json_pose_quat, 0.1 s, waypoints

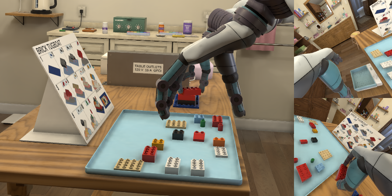R 725 -184 100, 1 2 -100, 82 58 2, 36, tips 21 19 153, 21 96 155, 9 55 79. L 582 542 215, 0 0 -100, -94 -33 0, 119, tips 22 14 152, 30 -130 154, 6 -130 154. Base. Camera 458 1436 438, 24 -94 -23, -97 -26 4
{"right": {"position": [0.725, -0.184, 0.100], "rotation": [0.000, 0.461, 0.888, 0.011], "gripper": 0.036, "thumb": [0.021, 0.019, 0.153], "index": [0.021, 0.096, 0.155], "middle": [0.009, 0.055, 0.079]}, "left": {"position": [0.582, 0.542, 0.215], "rotation": [0.002, 0.815, -0.579, 0.000], "gripper": 0.119, "thumb": [0.022, 0.014, 0.152], "index": [0.030, -0.130, 0.154], "middle": [0.006, -0.130, 0.154]}, "base": [0.000, 0.000, 0.000]}

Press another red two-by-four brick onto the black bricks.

{"right": {"position": [0.758, -0.322, 0.093], "rotation": [0.005, 0.615, 0.788, 0.007], "gripper": 0.022, "thumb": [0.023, 0.051, 0.147], "index": [0.026, 0.065, 0.148]}, "left": {"rotation": [0.001, 0.813, -0.582, -0.001]}}
